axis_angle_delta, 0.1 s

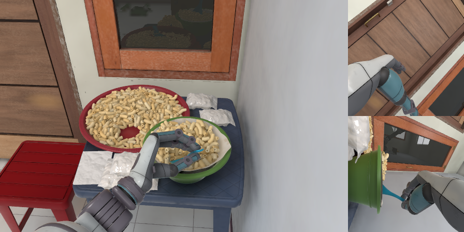R 378 -787 832, 40 -90 -19, 79 24 56, 0, tips 22 46 153, 33 67 154, 10 65 154. L 637 102 896, 51 -86 -2, -83 -48 -28, 119, tips 21 14 152, 30 -130 154, 6 -130 154. Camera -153 -801 1351, 79 8 -61, 9 -100 -2

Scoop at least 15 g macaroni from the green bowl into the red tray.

right position: -0.4 -0.4 -1.8; rotation: 0.65 -0.75 -0.13 10.4; thumb: 0.4 2.5 -1.0; index: -0.2 -1.1 -0.4; middle: -0.2 -1.3 -0.7
left position: 0.0 0.0 0.0
